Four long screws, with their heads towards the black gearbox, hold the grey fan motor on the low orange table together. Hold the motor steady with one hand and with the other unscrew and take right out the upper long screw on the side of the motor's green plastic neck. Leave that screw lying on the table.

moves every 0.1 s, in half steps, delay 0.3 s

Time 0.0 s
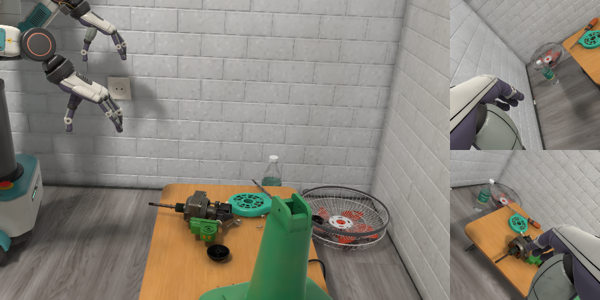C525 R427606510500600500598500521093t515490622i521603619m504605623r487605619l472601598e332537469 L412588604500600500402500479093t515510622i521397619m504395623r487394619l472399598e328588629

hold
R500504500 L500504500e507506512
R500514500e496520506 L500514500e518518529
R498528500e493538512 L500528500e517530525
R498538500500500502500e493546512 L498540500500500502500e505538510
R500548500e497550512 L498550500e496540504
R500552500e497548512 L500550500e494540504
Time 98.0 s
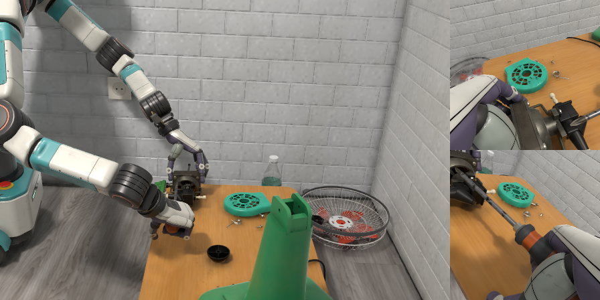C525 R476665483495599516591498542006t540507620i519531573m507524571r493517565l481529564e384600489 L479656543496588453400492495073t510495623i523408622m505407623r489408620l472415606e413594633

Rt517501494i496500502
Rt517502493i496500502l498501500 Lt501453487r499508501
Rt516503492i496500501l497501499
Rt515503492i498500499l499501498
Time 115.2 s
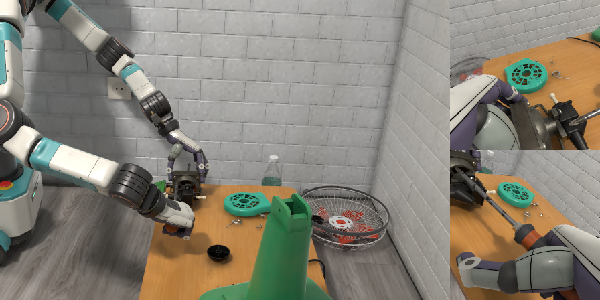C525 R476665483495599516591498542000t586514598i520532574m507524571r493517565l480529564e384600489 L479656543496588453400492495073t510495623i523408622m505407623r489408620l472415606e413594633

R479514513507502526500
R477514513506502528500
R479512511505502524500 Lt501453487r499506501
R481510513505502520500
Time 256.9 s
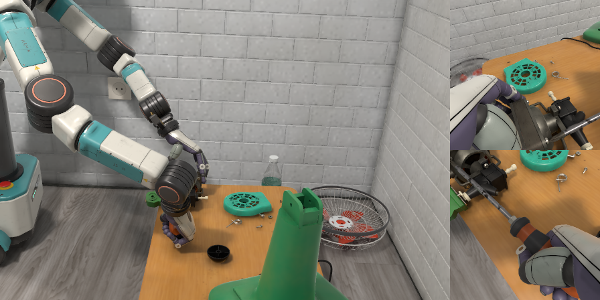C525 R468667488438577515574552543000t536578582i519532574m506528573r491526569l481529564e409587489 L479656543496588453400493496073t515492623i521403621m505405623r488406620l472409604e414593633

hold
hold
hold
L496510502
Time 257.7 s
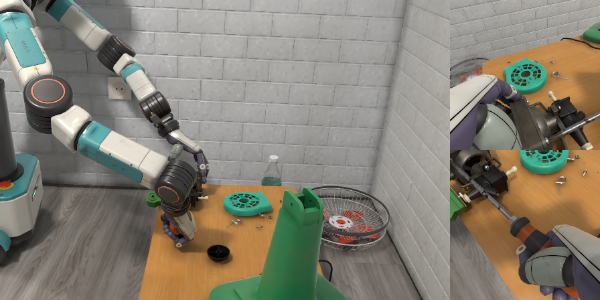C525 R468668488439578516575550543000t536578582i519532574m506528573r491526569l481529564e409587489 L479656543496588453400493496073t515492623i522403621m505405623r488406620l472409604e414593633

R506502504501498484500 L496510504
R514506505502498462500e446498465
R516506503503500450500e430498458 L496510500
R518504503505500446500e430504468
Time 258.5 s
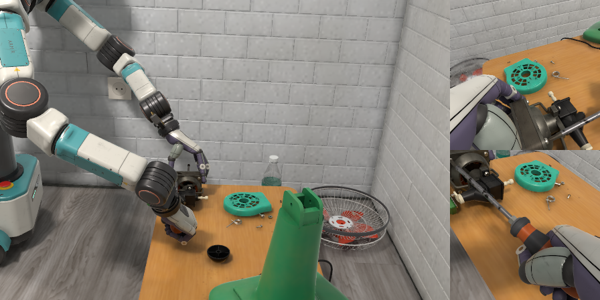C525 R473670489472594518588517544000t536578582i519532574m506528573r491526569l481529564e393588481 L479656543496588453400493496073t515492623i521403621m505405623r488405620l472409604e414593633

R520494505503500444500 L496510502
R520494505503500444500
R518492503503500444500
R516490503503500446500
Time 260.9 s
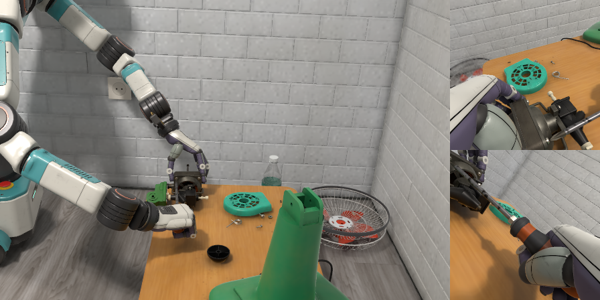C525 R481669489518596521585474545000t536578582i519532574m506528573r491526569l481529564e384595484 L479656543496588453400493495073t516492623i521403621m504405623r488405620l472409604e414593633

R472496495494500568500
R474490497496500570500
R480488501497502558500
R488490507498500538500
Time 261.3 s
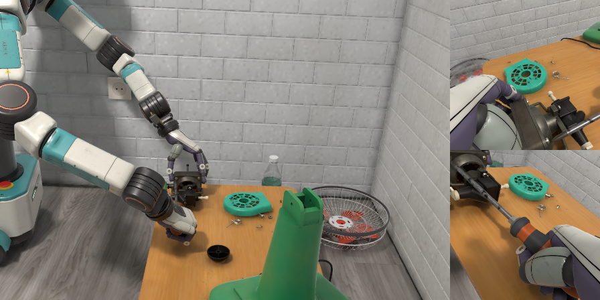C525 R473670488474595518588516544000t536578582i519532574m506528573r491526569l481529564e395587482 L479656543496588453400493496073t516492623i521403621m504405623r488406620l472409604e414593633

R494494508499498520500
R500496506 L496510502
hold
hold
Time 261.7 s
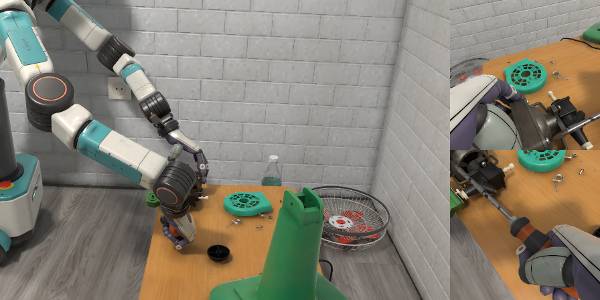C525 R467668487437577515574552543000t536578582i519532574m506528573r491526569l481529564e411585490 L479656543496588453400494496073t516492623i521403621m504405623r488406620l472409604e414593633

hold
hold
R502500504
R504500504 Lt499455486m501520499r499505500
R502500502
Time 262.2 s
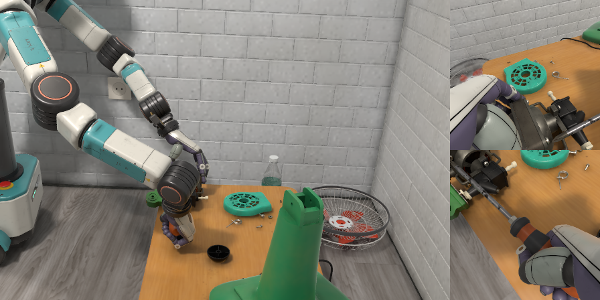C525 R467667487435575514572554543000t536578582i519532574m506528573r491526569l481529564e412585491 L479656543496588453400494496073t516492623i521403621m504405623r488406620l472409604e414593633

hold
Lr500507501
hold
hold
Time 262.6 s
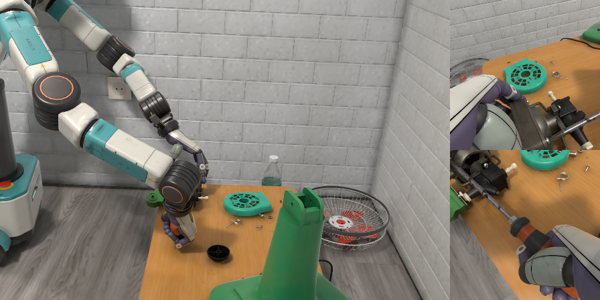C525 R468667488435575514572554543000t536578582i519532574m506528573r491526569l481529564e413586491 L479656543496588453400493496073t516492623i521403621m505405623r487405620l472409604e414593633

R500500496500500498500
R502500496500500496500
R502500498500502496500
R502498502500500496500
R500498504502500494500
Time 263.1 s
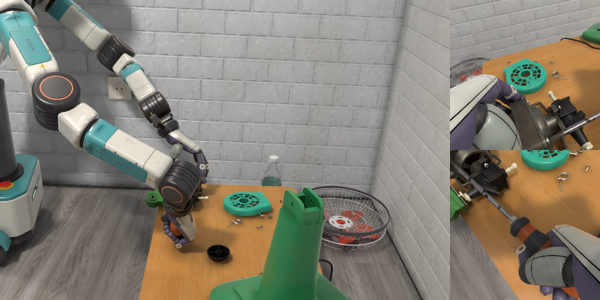C525 R468667488435575514572554543000t536578582i519532574m506528573r491526569l481529564e413586491 L479656543496588453400493496073t516492623i521403621m505405623r488406620l472409604e414593633

R502500504
R500500502500500498500
hold
hold
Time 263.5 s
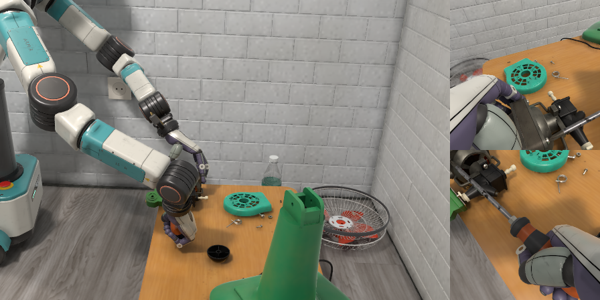C525 R468668488438577515574551543000t536578582i519532574m506528573r491526569l481529564e411586490 L478656543496588453400493496073t516492623i522403621m505405623r488406620l472409604e413593633

hold
R500498500
R500498498
R502498500 L496510504
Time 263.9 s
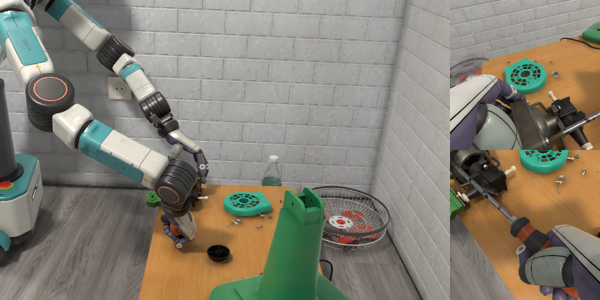C525 R468668488439578515575551543000t536578582i519532574m506528573r491526569l481529564e410586489 L479656543496588453400493496073t515492623i522403621m505405623r488405620l472409604e414593633

hold
hold
R500496500
L496510504
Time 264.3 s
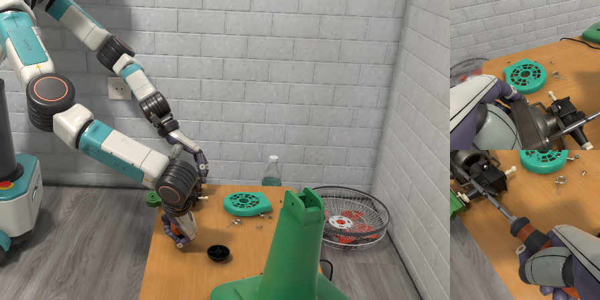C525 R468668488439578515575551543000t536578582i519532574m506528573r491526569l481529564e410586490 L479656543496588453400493496073t516492623i522403621m505405623r488406620l472409604e414593633

R500498500
L496510502
L496510504
R500500502
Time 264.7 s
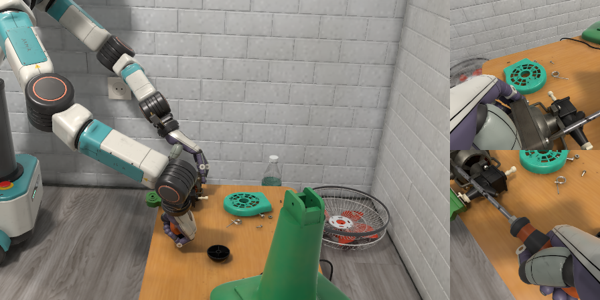C525 R468667488439578515575551543000t536578582i519532574m506528573r491526569l481529564e410586489 L479656543496588453400493496073t516492623i521403621m505405623r488405620l472409604e414593633

hold
hold
R500498498
hold
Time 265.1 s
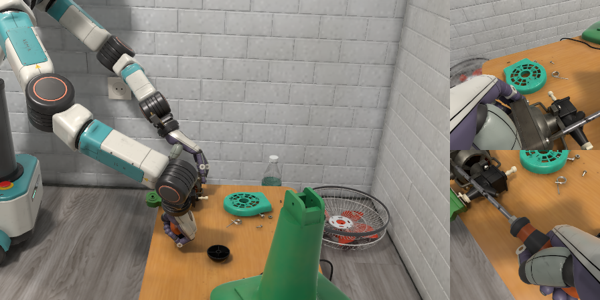C525 R468667488439578515575551543000t536578582i519532574m506528573r491526569l481529564e410586489 L479656543496588453400493496073t516492623i522403621m505405623r488405620l472409604e414593633

R500500498
R500500500
hold
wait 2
R500498500
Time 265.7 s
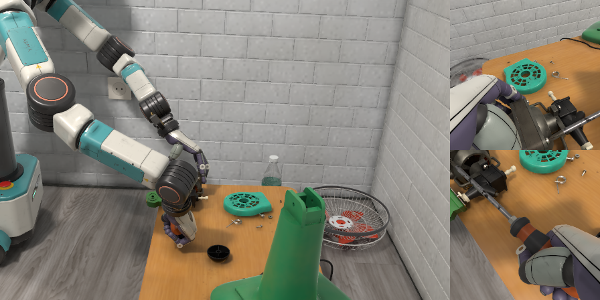C525 R468668488439578515575551543000t536578582i519532574m506528573r491526569l481529564e410586490 L479656543496588453400493496073t516492623i522403621m505405623r488405620l472409604e414593633

L498510504
hold
hold
L496510502
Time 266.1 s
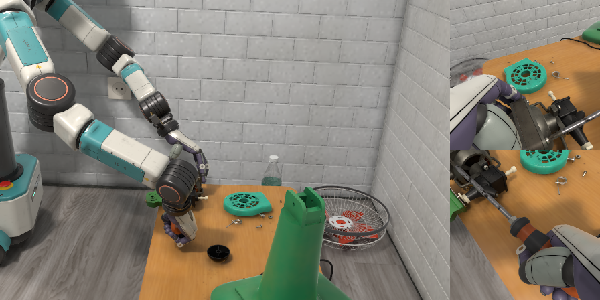C525 R468667488439578515575551543000t536578582i519532574m506528573r491526569l481529564e410586490 L478656543496588453400493496073t516492623i522403621m505405623r488405620l472409604e413593633

hold
R498498498 Lt498455486
hold
hold
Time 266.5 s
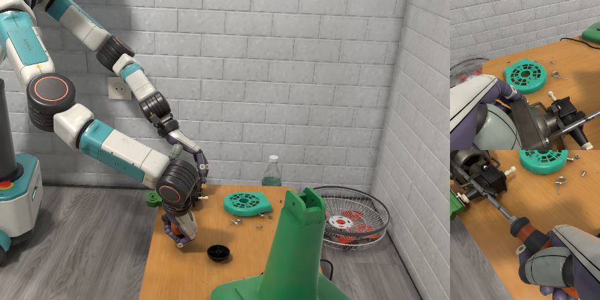C525 R468667488439578515575551543000t536578582i519532574m506528573r491526569l481529564e410586490 L479656543496588453400493496073t516492623i521403621m505405623r488405620l472409604e414593633

R500500500 L496510504
hold
R500498502 L496510504
R502498502
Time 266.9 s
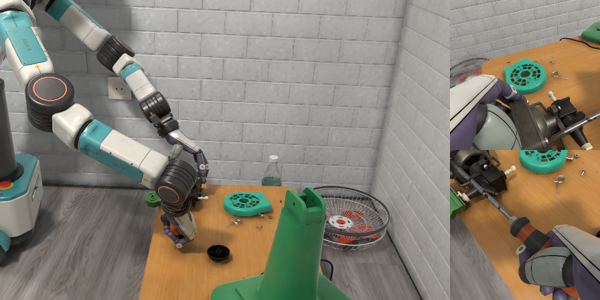C525 R468667487439578515575551543000t536578582i519532574m506528573r491526569l481529564e410586489 L479656543496588453400493496073t515492623i521403621m505405623r488405620l472409604e414593633

hold
R502500500
hold
L496510504
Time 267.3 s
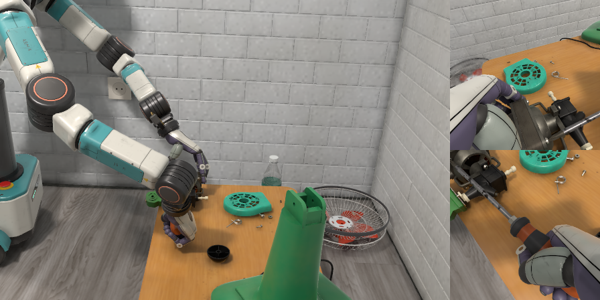C525 R468667488439578515575551543000t536578582i519532574m506528573r491526569l481529564e410586489 L479656543496588453400493496073t515492623i521403621m505405623r488405620l472409604e414593633

hold
hold
hold
hold
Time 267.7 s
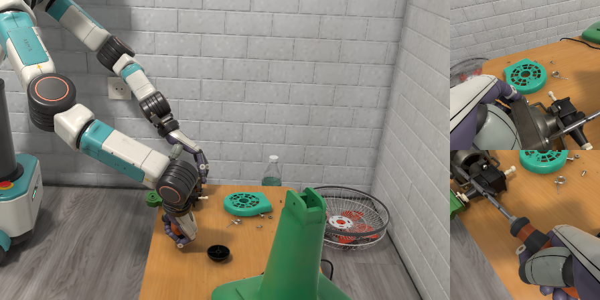C525 R468668488439578515575551543000t536578582i519532574m506528573r491526569l481529564e411586490 L479656543496588453400493496073t515492623i521403621m505405623r488405620l472409604e414593633

hold
hold
hold
hold
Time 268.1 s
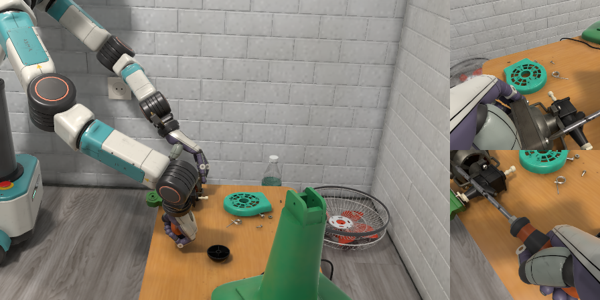C525 R469668488439578515575551543000t536578582i519532574m506528573r491526569l481529564e411586490 L479656543496588453400493496073t515492623i521403621m505405623r488405620l472409604e414593633

hold
Lt500455486r500506501
hold
hold
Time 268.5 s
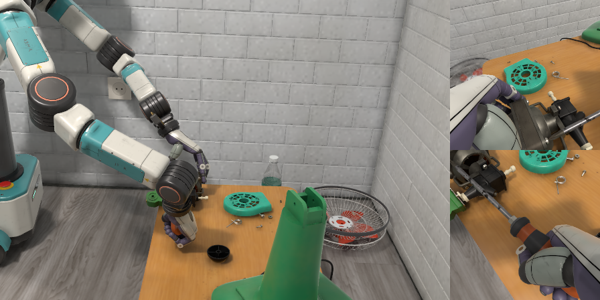C525 R469668488439578515575551543000t536578582i519532574m506528573r491526569l481529564e411586490 L479656543496588453400493496073t515492623i521403621m505405623r488405620l472409604e414593633

hold
hold
hold
hold
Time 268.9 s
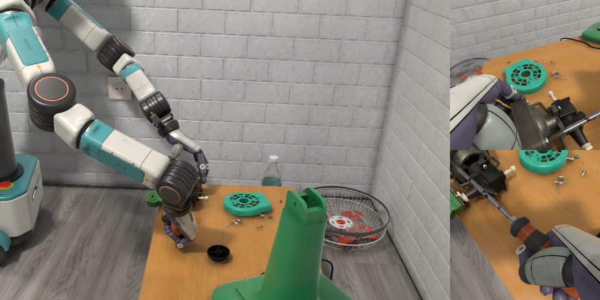C525 R469668488439578515575551543000t536578582i519532574m506528573r491526569l481529564e411586490 L479656543496588453400493496073t515492623i521403621m505405623r488405620l472409604e414593633

R498498502
R498500504 L496510504
L496510502
Le502500500
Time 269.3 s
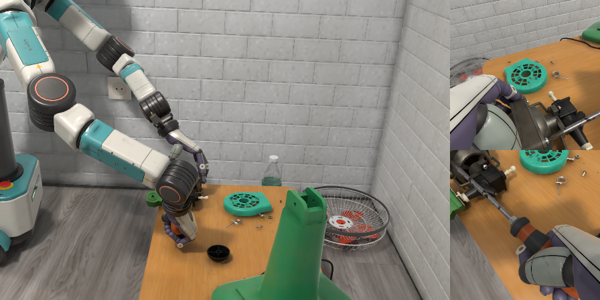C525 R468668488439578515575551543000t536578582i519532574m506528573r491526569l481529564e411586490 L479656543496588453400493495073t515492623i522403621m505405623r488405620l472409604e413593633

hold
hold
R500498500
hold
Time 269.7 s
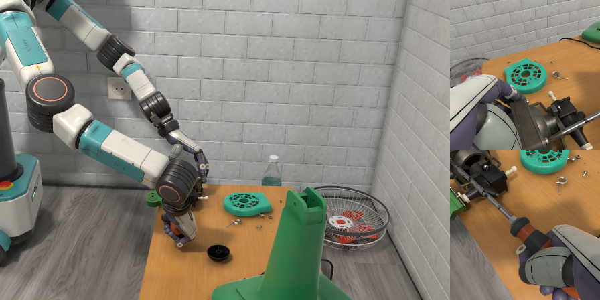C525 R468668489439578515575551543000t536578582i519532574m506528573r491526569l481529564e410586489 L479656543496588453400493496073t515492623i522403621m505405623r488405620l472409604e414593633

hold
hold
hold
R504500502501500488500
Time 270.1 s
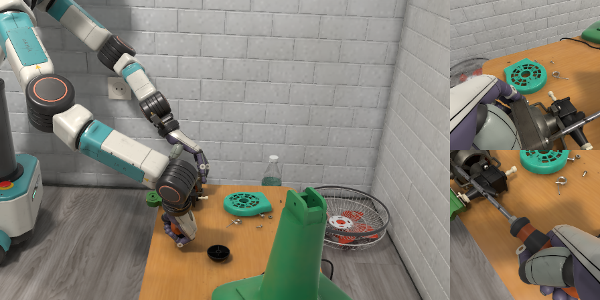C525 R468668488439578515575551543000t536578582i519532574m506528573r491526569l481529564e410586489 L479656543496588453400493496073t515492623i522403621m505405623r488405620l472409604e414592633

R510504505503500474500
R516506505504500458500
R520506503505500448500 L496510502t501455486m500520499
R522502503505500442500e431504470
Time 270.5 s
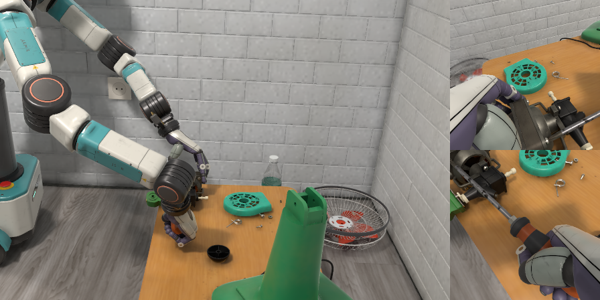C525 R469668489444581515578546543000t536578582i519532574m506528573r491526569l481529564e408586488 L479656543496588453400493496073t515492623i522403621m505405623r488405620l472409604e414592633

R524500505505500442500
R524498505505500442500
R524498505505500442500
R522496505503500442500 L494510502
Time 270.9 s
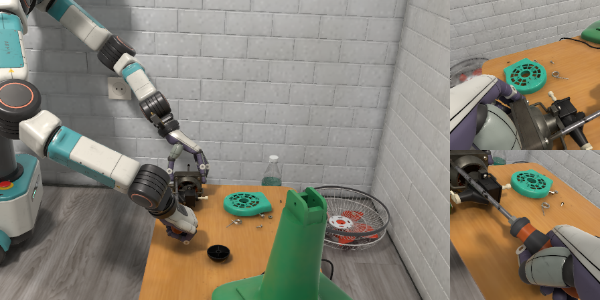C525 R475670489479596519589511544000t536578582i519532574m506528573r491526569l481529564e394587481 L479656543496588453400493496073t515492623i522403621m505405623r488405620l472409604e414592633

R520492503503500442500
R518490503505502442500
R516490501505502442500
R516488501505500442500
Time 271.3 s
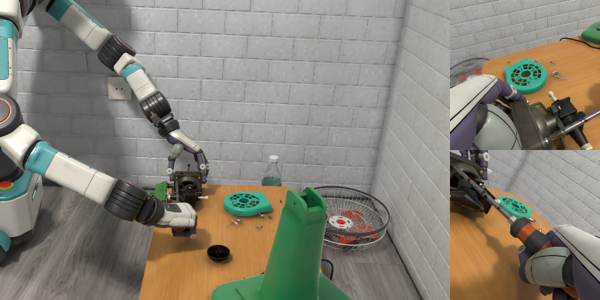C525 R481668490521595522585471545000t536578582i519532574m506528573r491526569l481529564e383596484 L479656543496588453400493496073t515492623i522403621m505405623r488405620l472409604e414592634

R518486503505500442500
R514484503505500442500
R512482503503500444500
R510484503502500458500 L496510502
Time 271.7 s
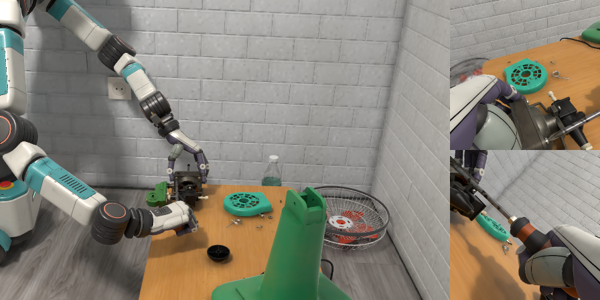C525 R487665490559576525564436542000t536578582i519532574m506528573r491526569l481529564e381609498 L479656543496588453400493496073t515492623i521403621m505405623r488405620l472409604e414593634

R506490500501500474500 L496510500t502455486
R502496496
R500502492500500506500
R499506490499500516500
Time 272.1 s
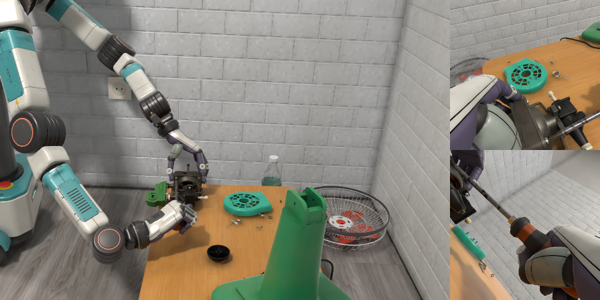C525 R490661491583549527537416540000t536578582i519532574m506528573r491526569l481529564e394610506 L479656543496588453400493496073t515492623i521403621m505405623r488405620l472409604e414593634

R497508490499500524500
R491514489498500544500e431510478
R488518497495500562500e422496460 L496510502
R484518501494500568500e439476443
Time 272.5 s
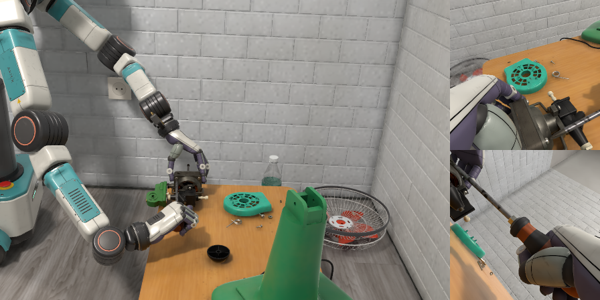C525 R489662488579556527543419540000t536578582i519532574m506528573r491526569l481529564e393610505 L479656543496588453400493496073t515492623i521403621m505405623r488405620l472409604e414593633

R480516499494500568500e468454430 L494510500
R478514501496500568500e496436426 L496510502
R478510501496500568500e522424433
R474508499496500568500
